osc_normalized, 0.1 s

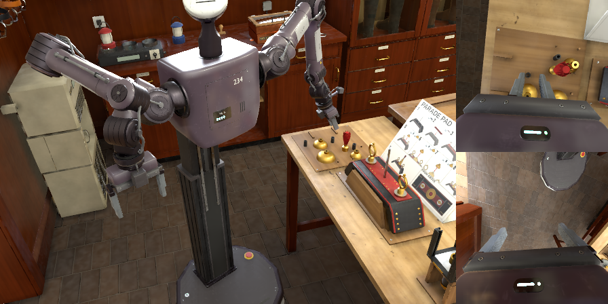R 283 -393 408, 0 0 -100, 0 100 0, 110. L 30 629 101, 14 38 -91, 94 -35 0, 30. Base. Camera 1049 -622 1061, -69 45 -57, 59 81 -7

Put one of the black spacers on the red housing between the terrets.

[0.000, 0.000, 0.000, 0.000, 0.000, 0.000, -1.00, -0.012, 0.006, -0.046, 0.002, 0.003, -0.016, 0.46, 0.000, 0.000, 0.000]
